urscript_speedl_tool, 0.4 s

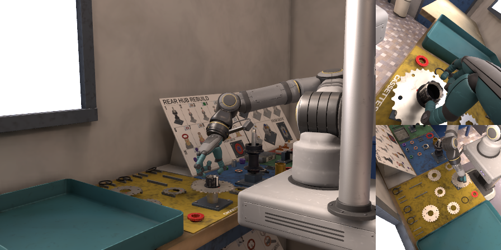R 60 268 965, 11 98 -16, -77 -2 -64, 30, tips 13 10 91, 13 68 92, 5 37 62. Camera 1147, 0 13 99, 100 1 0

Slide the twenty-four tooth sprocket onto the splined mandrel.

speedl(in_tool([-0.150, 0.076, -0.057, -0.03, -0.05, 0.49]), a=5)
rq_move(174)
set_thumb([0.000, 0.009, -0.001])
set_index([0.000, -0.004, -0.001])
set_middle([0.000, 0.000, 0.000])
